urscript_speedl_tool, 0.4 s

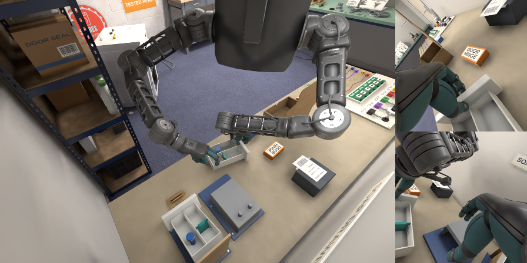R -3 634 436, 31 95 -6, 89 -31 -32, 73, tips 15 3 125, 24 91 126, 7 91 126, -10 40 66. L 173 734 609, -5 99 15, -94 0 -34, 10, tips 15 -35 124, 24 -60 125, 5 -59 125, -10 -43 56. Base. Camera 1602, -4 72 69, 100 6 0

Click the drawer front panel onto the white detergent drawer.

speedl(in_tool([-0.014, -0.008, -0.009, 0.04, -0.06, 0.03]), a=5) # right
rq_move(79) # right
set_thumb([0.000, 0.013, 0.000]) # right
set_index([0.000, -0.012, 0.000]) # right
set_middle([0.000, -0.016, 0.000]) # right
set_ring([0.000, 0.000, 0.000]) # right
speedl(in_tool([0.000, 0.000, 0.001, 0.00, 0.00, 0.00]), a=5) # left
rq_move(255) # left
set_thumb([0.000, 0.000, 0.000]) # left
set_index([0.000, 0.000, 0.000]) # left
set_middle([0.000, 0.000, 0.000]) # left
set_ring([0.000, 0.000, 0.000]) # left
set_base([0.000, 0.000, 0.000])
